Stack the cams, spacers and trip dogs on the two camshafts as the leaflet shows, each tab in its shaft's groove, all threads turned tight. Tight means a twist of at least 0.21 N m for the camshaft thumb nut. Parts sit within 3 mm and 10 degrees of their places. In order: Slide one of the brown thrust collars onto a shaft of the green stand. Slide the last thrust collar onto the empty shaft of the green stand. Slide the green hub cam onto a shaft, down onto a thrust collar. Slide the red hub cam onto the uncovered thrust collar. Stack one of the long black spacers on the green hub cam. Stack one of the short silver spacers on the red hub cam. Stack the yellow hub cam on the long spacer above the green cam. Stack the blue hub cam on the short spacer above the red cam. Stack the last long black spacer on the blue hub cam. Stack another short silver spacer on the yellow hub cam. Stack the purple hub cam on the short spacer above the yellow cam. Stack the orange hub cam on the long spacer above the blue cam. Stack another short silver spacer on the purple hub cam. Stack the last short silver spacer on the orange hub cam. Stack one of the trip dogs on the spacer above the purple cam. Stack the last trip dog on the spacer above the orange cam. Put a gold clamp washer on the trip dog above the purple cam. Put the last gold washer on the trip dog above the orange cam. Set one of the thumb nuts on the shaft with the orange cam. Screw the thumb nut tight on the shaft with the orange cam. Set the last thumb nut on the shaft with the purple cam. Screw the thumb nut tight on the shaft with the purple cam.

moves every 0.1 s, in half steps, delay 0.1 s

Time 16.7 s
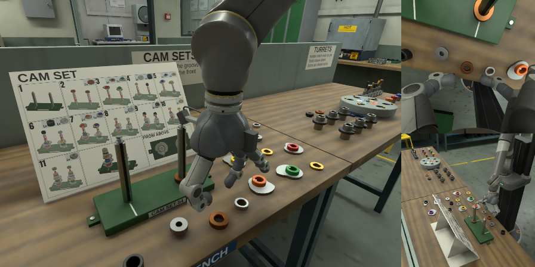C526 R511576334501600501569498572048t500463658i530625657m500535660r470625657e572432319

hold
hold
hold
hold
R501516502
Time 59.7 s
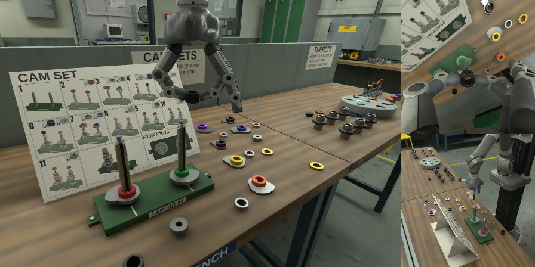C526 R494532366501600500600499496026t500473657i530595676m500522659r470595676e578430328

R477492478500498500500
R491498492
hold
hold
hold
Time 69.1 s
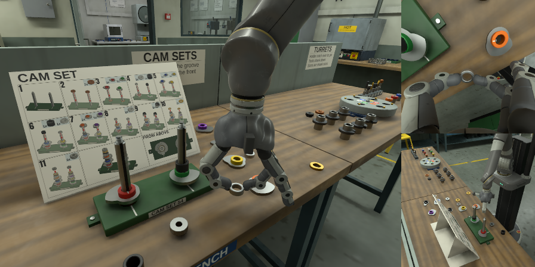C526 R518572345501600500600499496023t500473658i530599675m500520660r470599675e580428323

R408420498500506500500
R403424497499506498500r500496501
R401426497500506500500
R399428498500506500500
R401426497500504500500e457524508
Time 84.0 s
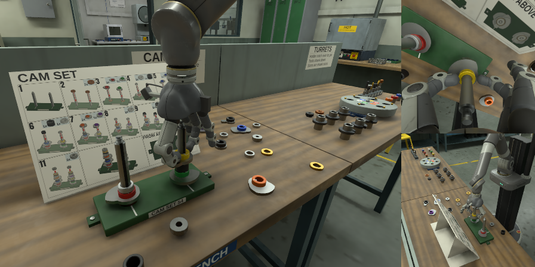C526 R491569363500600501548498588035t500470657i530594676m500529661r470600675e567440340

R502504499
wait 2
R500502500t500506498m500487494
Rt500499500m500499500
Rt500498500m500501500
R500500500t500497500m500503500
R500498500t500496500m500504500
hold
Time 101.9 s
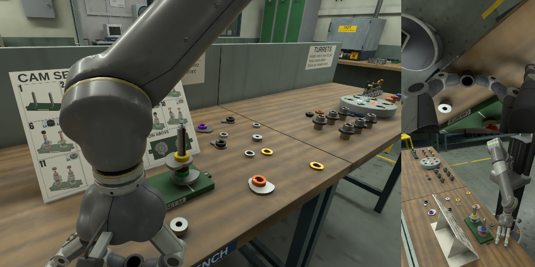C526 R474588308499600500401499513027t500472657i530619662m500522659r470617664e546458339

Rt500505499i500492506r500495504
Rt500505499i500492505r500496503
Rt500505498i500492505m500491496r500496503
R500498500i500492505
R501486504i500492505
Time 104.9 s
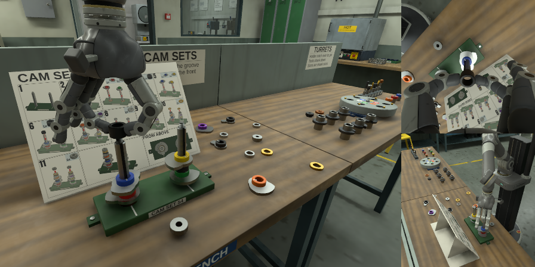C526 R462545343497600498401497513026t500473657i530595677m500522660r470607671e559450349

R500516500
R502516501
R502516499
R500518500
R500524500
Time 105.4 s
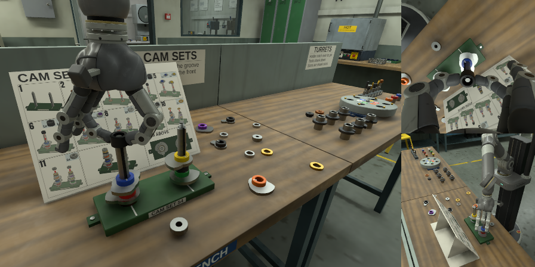C526 R462550343497600498401497513026t500473657i530595677m500522660r470607671e558451350

R500530500
R500538500501500498500
R500548500503500497500
R500546500
R502538501
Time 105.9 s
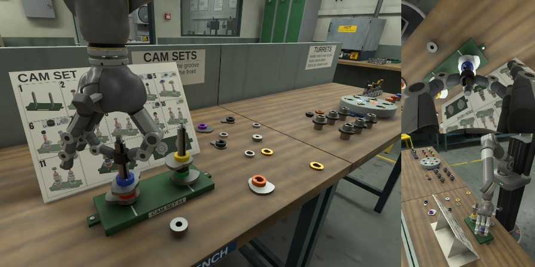C526 R462561343498600500401499513026t500473657i530595677m500522660r470607671e554456350

R502530499
R500522500
R500512500
R500504500
hold
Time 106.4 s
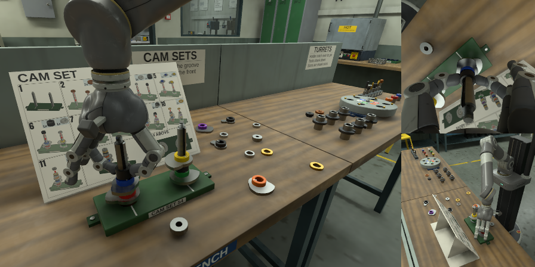C526 R462567343498600500401498513026t500473657i530595677m500522660r470607671e553458351

R500500500
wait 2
R500500500t500503499m500495498
R500502500t500501500m500499500
R500500500t500498500m500501500
Rt500497500m500503500
R500498500t500496500m500504500
R500494500t500492501i500509496m500509500r500505497
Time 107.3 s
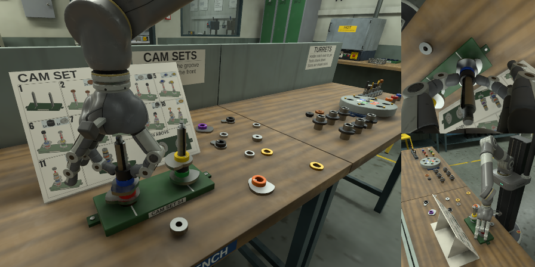C526 R462567343498600500401498513033t500470658i530595676m500526660r470608671e553458351

R500476500t500494500i500517491m500507500r500509494
R502454501500504500500t500496500i500521487
R508426506500518500500t500499500i500518487r500506495
R516406512500530500500i500512491r500508493e532460487
R533406528499542498500i500508493r500509493e545454491
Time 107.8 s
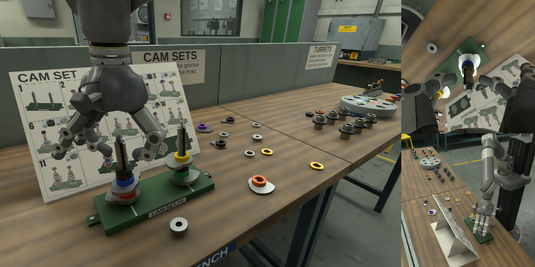C526 R463552345498600500403498526044t500465658i530620661m500532660r470617663e558450349

R553420547499550498500r500507494e557450494
R570446561499554498500i500503497
R581470570499558498500
R583488572499562498500
R584498574499564498500
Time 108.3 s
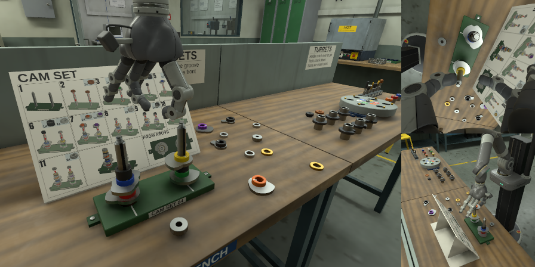C526 R482539361499600501430498572044t500465658i530624657m500532660r470624657e576437347

R581504572500566500500
R578508575500568500500
R571516579499568498500
R563524582499568498500
R558534583501568498500e512506521
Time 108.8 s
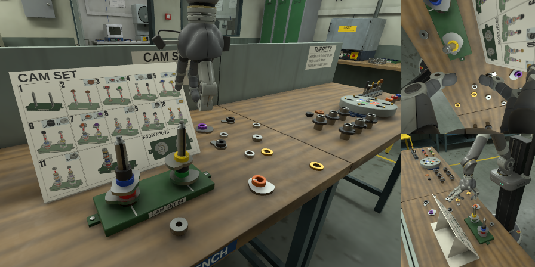C526 R503542383499600501489499599044t500465658i530624657m500532660r470624657e586432346

R551540583502568499500
R542548588500568500500
R533554586500564500500
R530558587502562499500
R531560587502560499500
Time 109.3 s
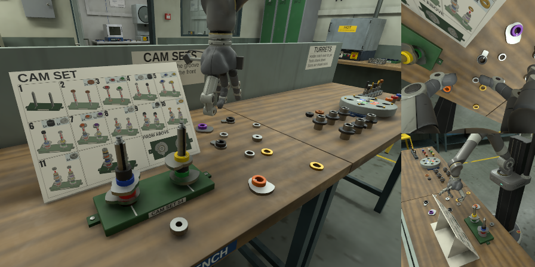C526 R514556407501600501551499586044t500465658i530624657m500532660r470624657e584438356

R532560589502556499500
R533562591500554500500
R530562587501546502500
R527560578502538501500
R521552557502524499500
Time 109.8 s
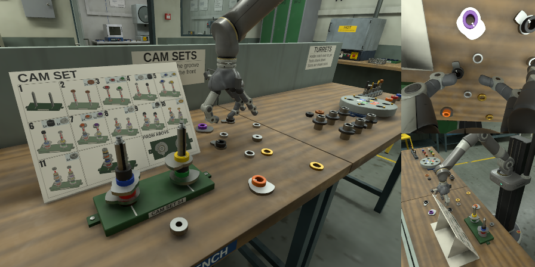C526 R523573431501600500585499552044t500465658i530624657m500532660r470624657e579451370

R512540534502512499500
R504520515e502512514
R501506502
hold
hold
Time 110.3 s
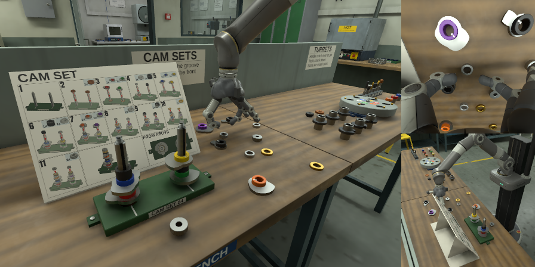C526 R524579436502600500588498547044t500465658i530624657m500532660r470624657e578455374

hold
hold
R500514500
R500530500
R500536500
R499532498
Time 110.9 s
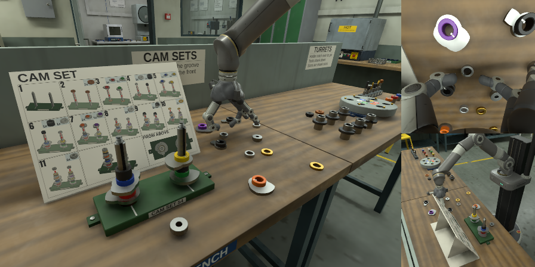C526 R524583436502600500588498547044t500465658i530624657m500532660r470624657e577458376

R499522498
R500514500
hold
hold
hold
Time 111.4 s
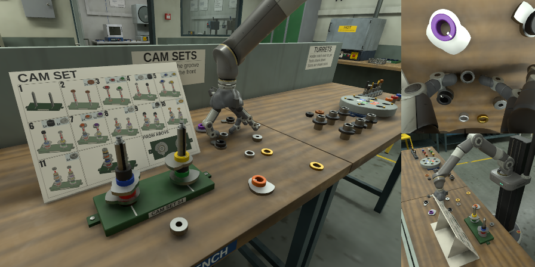C526 R524587436502600500588498547044t500465658i530624657m500532660r470624657e576459376

hold
Rt500506500m500496500
Rt500507500m500495500
Rm500495500
Rt500504500m500495500
Rt500503500m500495500
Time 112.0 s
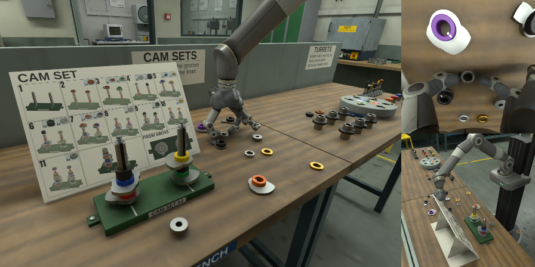C526 R524587436502600500588498547033t500471658i530624657m500527660r470624657e576459376

Rm500495500
Rt500503500m500495500
Rt500503500m500495500
Rt500504500m500495500
Rt500500499i500500501m500498499
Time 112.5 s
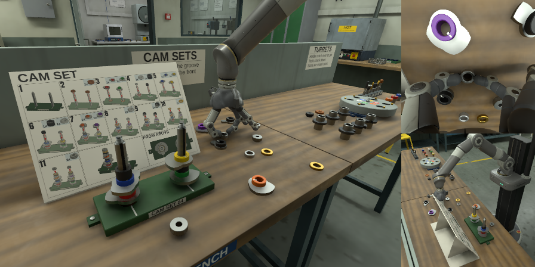C526 R524587436502600501588498547024t500474659i530624657m500521661r470624657e576459376

Rt500502498i500495504m500495497r500496504
Ri500493506r500493506
Rt500504498i500493506m500494497r500493506
Rt500505498i500496503m500493497r500492506
Ri500496503m500492497r500492506
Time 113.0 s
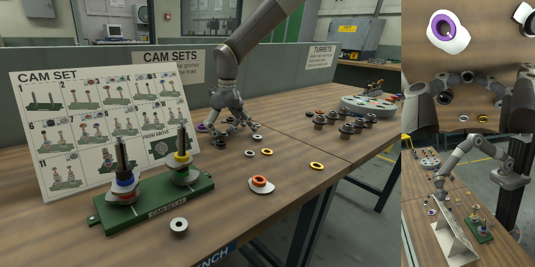C526 R524587436502600500588498547024t500474658i530615665m500521660r470618663e576459376

Ri500496503r500492506
Ri500498502r500492505
R499498498i500498501r500493504
R498484494r500495503
R494466487i500497502r500493504
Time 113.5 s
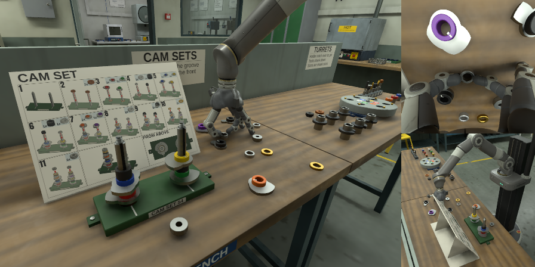C526 R524587435502600500588498547024t500474658i530608670m500521660r470606671e576458376

R484448465i500495503
R473434443
R466428425
R460430414i500498501r500498501
R457432410e507454444
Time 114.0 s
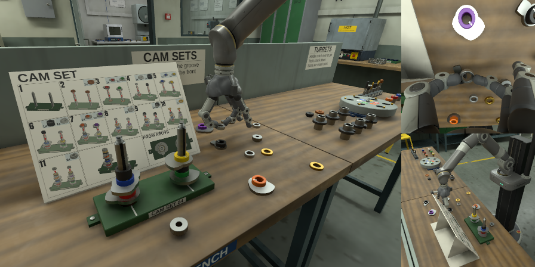C526 R517571421501600501588498547024t500474658i530603673m500521660r470600674e577446362

R457432410
R457432410i500498501r500498500
R457432408
R457432408i500498501r500498501
R457434408
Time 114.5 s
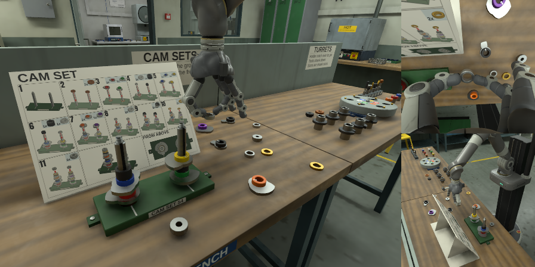C526 R506552396501600501588498547024t500474658i530601674m500521660r470597675e579435347

R457434408
R457434410i500498501r500498501
R460438414
R462446419
R470466438
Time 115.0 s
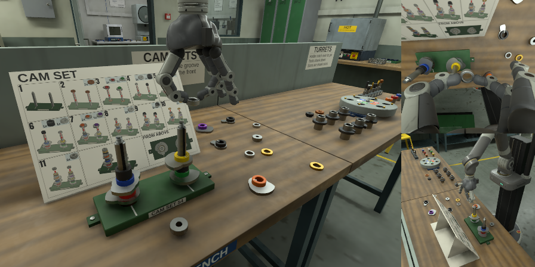C526 R494534371501600501588498547024t500474658i530599675m500521660r470595677e580431335

R480488460
R490498480
R498500494
hold
hold
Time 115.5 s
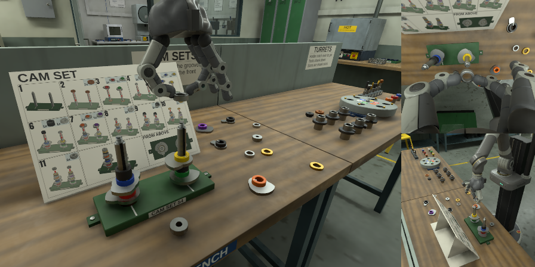C526 R491531363502600501588498547024t500474658i530599675m500521660r470595677e579431333

R500522500499500498500
R502544499501500496500
R500552500e486512515
R501546502
R502534501
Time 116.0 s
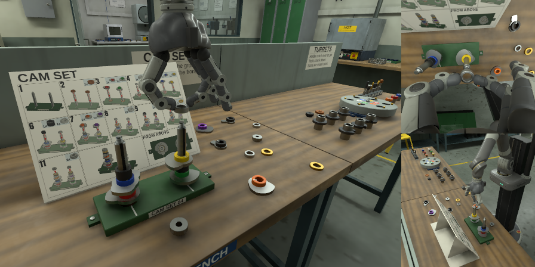C526 R491540363504600501588496547024t500474658i530599675m500521660r470595677e575433336

R500522500
R500518500
R500516500
R500514500
R500516500
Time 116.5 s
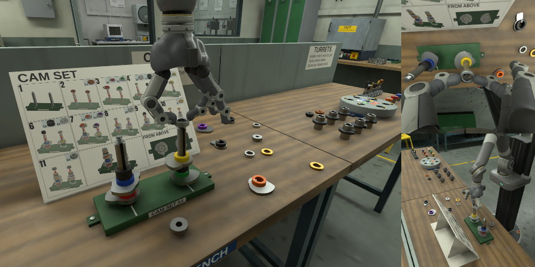C526 R491546363504600501588496547024t500474658i530599675m500521660r470595677e574434337

R500518500
R500520500
R502524499
R502530499501500502500
R500540500
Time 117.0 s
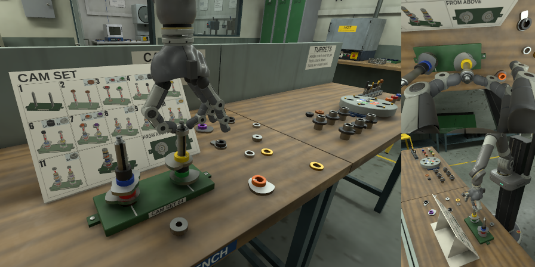C526 R491552363503600501588496547024t500474658i530599675m500521660r470595677e572436338

R500546500499500502500
R500540500499500504500
R502530501
R502518499
R500512500
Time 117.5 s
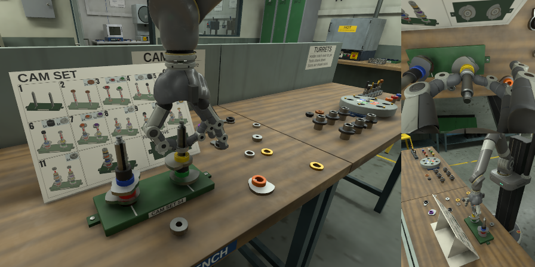C526 R491562363501600501588499547024t500473658i530599675m500520660r470595677e569438340

R500508500
R500504500
hold
hold
hold
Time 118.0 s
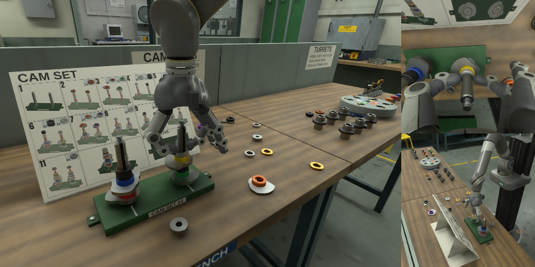C526 R491564363501600501588499547024t500473658i530599675m500520660r470595677e568439340

Rt500503499m500496498
R500502500t500499500m500499500
Rt500498500m500502500
R500498500t500497500m500503500
Rt500496500m500505500
R500494500t500491501i500511494m500511500r500512493
R502476501t500494500i500515491r500517491
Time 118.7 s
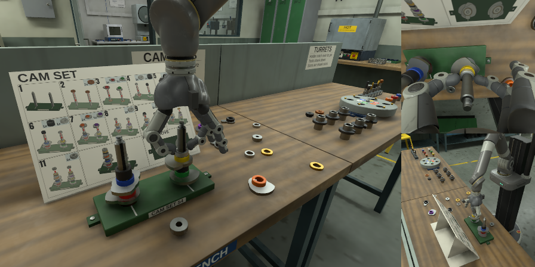C526 R491563363501600501588499547034t500469659i530602674m500526660r470597675e569439340

R502452501i500518488r500517490
R501420504t500499499i500513490r500516489
R502400508r500512491
R512406526499496498500i500507494r500510492
R520428548499490498500e531488508
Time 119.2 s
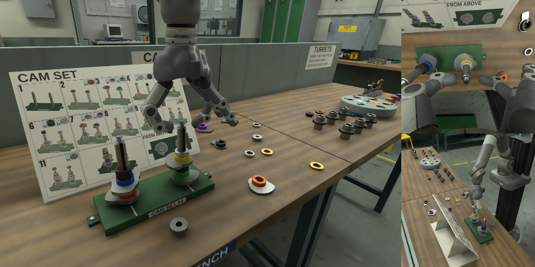C526 R491544364501600501588499548044t500465658i530620661m500533661r470621661e577433336

R529468573500472500500r500503497
R536506589500452500500
R538530593499436498500
R536542589499428498500r500503497
R535546586500424500500r500504496
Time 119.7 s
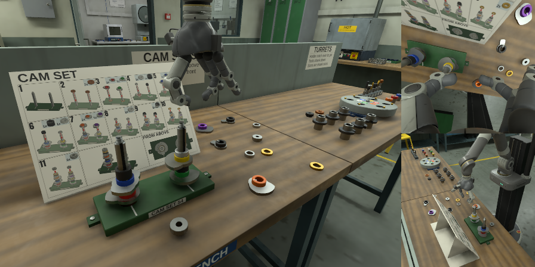C526 R500542386501600501561498579044t500465658i530624657m500533661r470622660e581434346

R536544581500422500500
R533540578500420500500
R529540577501420502500r500503497e517526560
R525540578501418502500e518532561
R523540579500418500500e513538561
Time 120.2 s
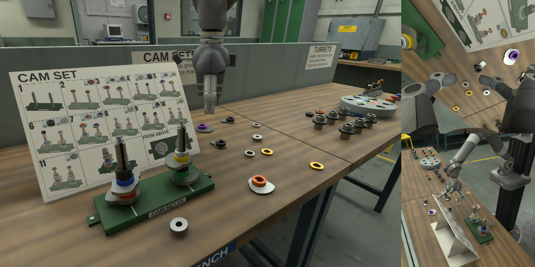C526 R509554408500600501489499599044t500465658i530624657m500533661r470621660e584442362

R515542579502420499500e508544562
R507542581502422499500
R498540580500426500500r500503497
R491538576501434502500
R487532564501448502500
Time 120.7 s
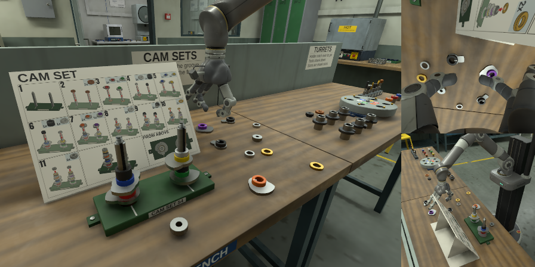C526 R511565430499600500424499565044t500465658i530624657m500533661r470621661e584457379

R484526553502460501500r500503497
R479530556502460501500
R475538564502458499500r500503497
R479542556500468500500r500503497
R487538535501482502500r500503497
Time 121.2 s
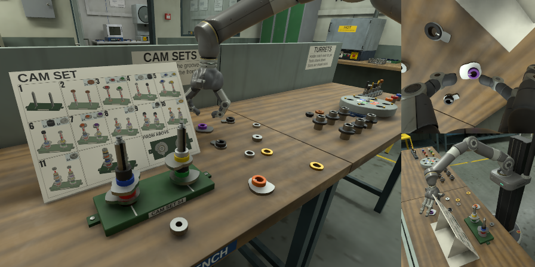C526 R505575447499600500404499529044t500465658i530624657m500533661r470619662e577476388

R494520514r500507494
hold
R500500500502500499500r500507493
Rr500503497
R500502500r500502498
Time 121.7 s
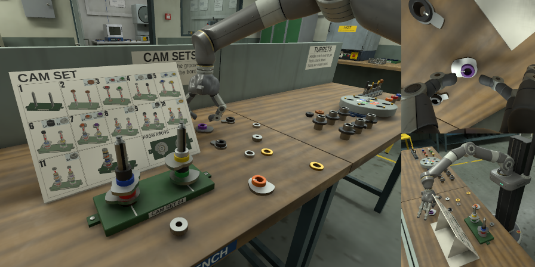C526 R504579450499600500403499524044t500465658i530624657m500533661r470623659e576479389

R498516501r500503498
R496532501r500504496
R496538501r500502498
R498532501
R502524499
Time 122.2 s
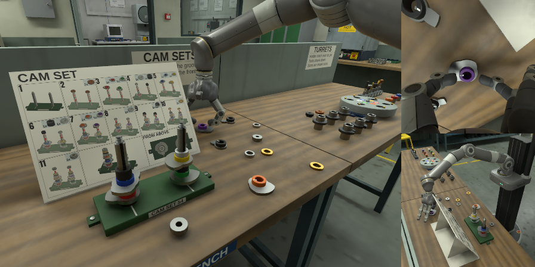C526 R503586451499600500403499524044t500465658i530624657m500533661r470625656e574483390

R502516499
hold
hold
Rt500505501m500495499
hold
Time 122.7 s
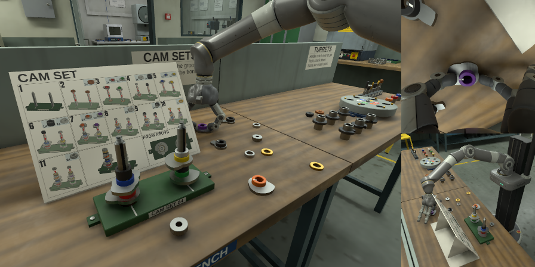C526 R504588451499600500403499524042t500466657i530624657m500532660r470625657e574483390

Rt500505501m500495500
Rt500504501m500499500
Rt500501500m500495498r500499501
Rt500506498i500497503m500486494r500494505
Rt500511496i500493506m500478489r500493506
Rt500512495i500491507m500476488r500493506
R500506500t500513495i500492506m500476488r500492506
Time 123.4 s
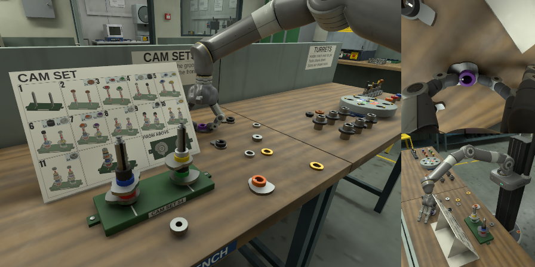C526 R504588451499600500403499524036t500470656i530620661m500529660r470620661e574483390

Rt500513496i500492506r500492506
Ri500492505r500492506
Ri500492505r500492505
Ri500492505r500492505
Ri500492505r500493504
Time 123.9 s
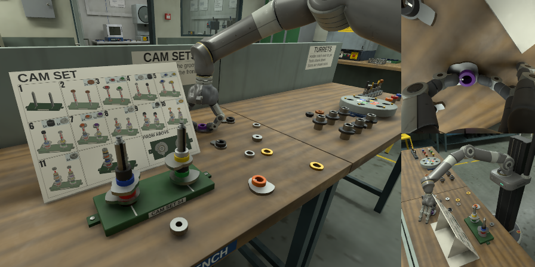C526 R503588451498600500403498524036t500470656i530608670m500530660r470608670e575483390

Ri500492505r500493504
R502504499
R505494496t500512496i500494503m500475487r500493504
R510482491
R520466475499502498500
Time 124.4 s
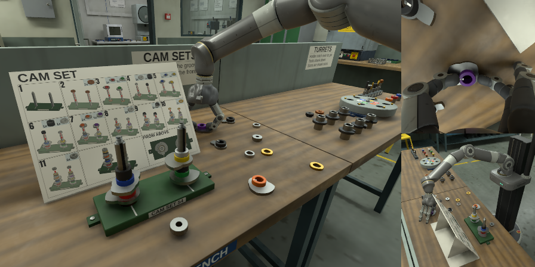C526 R504587450498600500403498524036t500471657i530602673m500530661r470603673e576481390

R532454459499504498500i500496502r500497501e539434484
R547446440499508498500e552416477
R562448426499514498500i500496502r500498501
R569450415500516500500r500497501
R574452410498518501500
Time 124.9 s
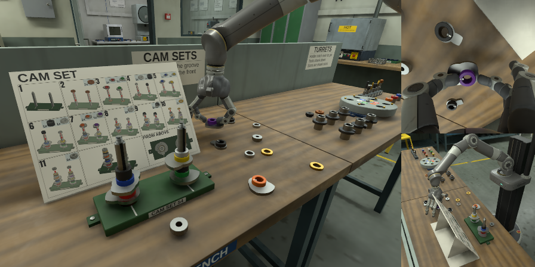C526 R516575435498600501405498532035t500471657i530597676m500530661r470598675e590457381

R576454409498520499500
R574454410498522499500
R565452408498522499500
R552450408498522499500
R526452411498522499500e524450424
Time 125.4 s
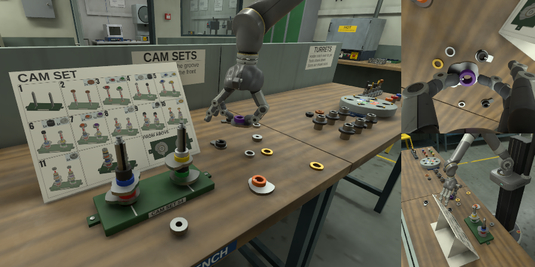C526 R536562410498600502413497550035t500471657i530596676m500530661r470595676e603434359

R499452417498520499500
R465450423498520499500
R438450424498522499500
R415452429498522499500
R404454436498520499500
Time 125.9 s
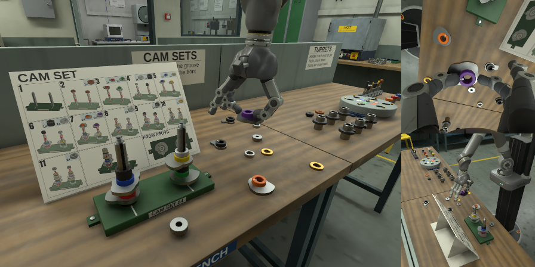C526 R529549388499600502425498567035t500471657i530596676m500530661r470595676e601427345

R401454439498520499500
R401456437498518501500
R405458438501516502500
R412464442501514502500e456516507
R426476453500508500500
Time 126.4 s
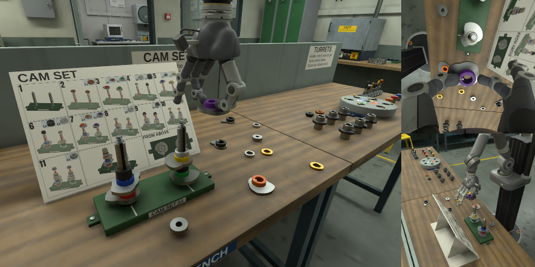C526 R502538371499600502439498579035t500471657i530596676m500530661r470595676e589431345

R442490465498504501500
R462506476
R480516487
R493514496
hold
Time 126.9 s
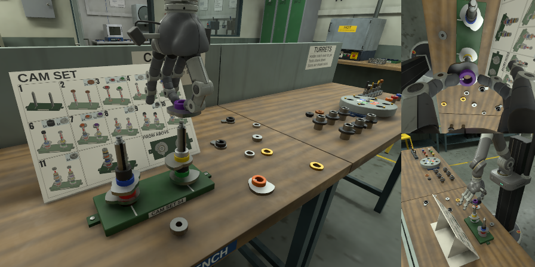C526 R490538363500600501441499581035t500471657i530596676m500530661r470595676e582434347

hold
hold
R500512500501502504500
R501526498500502506500t500511496i500499500m500475485
R501526498499502504500
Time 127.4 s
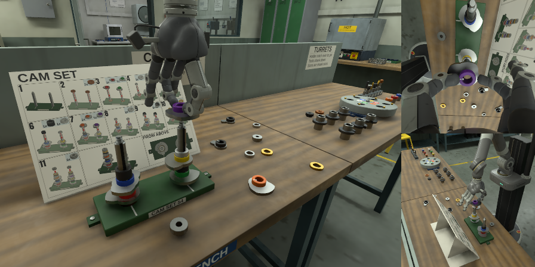C526 R490541363498600501442498581035t500471657i530596676m500530661r470595676e582434347

R500518500
R500516500
R502514499
R502514501
R501514502
